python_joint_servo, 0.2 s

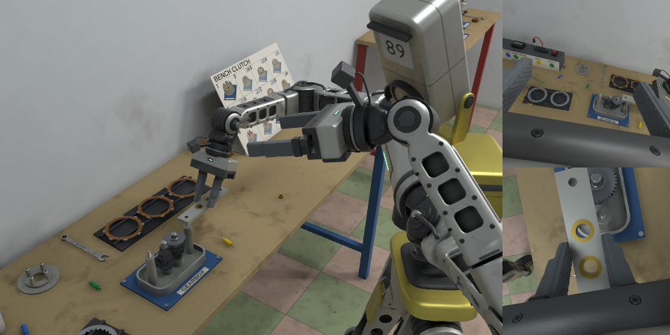R joints 76 42 -75 94 -94 67 -12, 530 -109 170, 24 44 -87, 87 -49 0, 33. L joints 32 105 30 127 -73 62 28, 345 260 570, 90 -31 -29, -36 -93 -11, 110. Torso joints 470. Base. Camera 319 958 956, 7 -84 -54, -100 -8 -1
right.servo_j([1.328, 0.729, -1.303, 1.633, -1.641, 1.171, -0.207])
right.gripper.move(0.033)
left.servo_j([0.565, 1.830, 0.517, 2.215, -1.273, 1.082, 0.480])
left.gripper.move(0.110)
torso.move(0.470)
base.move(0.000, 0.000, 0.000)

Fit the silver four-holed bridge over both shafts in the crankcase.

right.servo_j([1.355, 0.553, -1.313, 1.432, -1.660, 1.168, -0.230])
right.gripper.move(0.000)
left.servo_j([0.565, 1.828, 0.517, 2.215, -1.273, 1.083, 0.479])
